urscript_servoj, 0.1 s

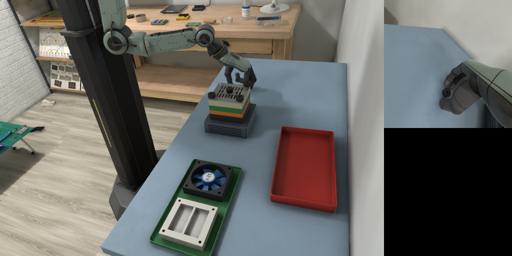R joints -24 -14 108 -2 -57 2, 447 176 19, 0 -1 -100, 93 37 0, 38, tips 19 27 148, 30 83 150, 8 85 150, -13 51 73. Torso joints 770. Camera 876 -818 623, -46 66 -60, 86 50 -12
servoj([-0.4130, -0.2368, 1.8834, -0.0289, -1.0022, 0.0380])
rq_move(171)
set_thumb([0.019, 0.027, 0.148])
set_index([0.030, 0.083, 0.150])
set_middle([0.008, 0.085, 0.150])
set_ring([-0.013, 0.051, 0.073])
set_torso([0.770])

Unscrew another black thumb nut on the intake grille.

rq_move(169)
set_index([0.030, 0.084, 0.150])
set_middle([0.008, 0.086, 0.150])
set_ring([-0.013, 0.050, 0.079])
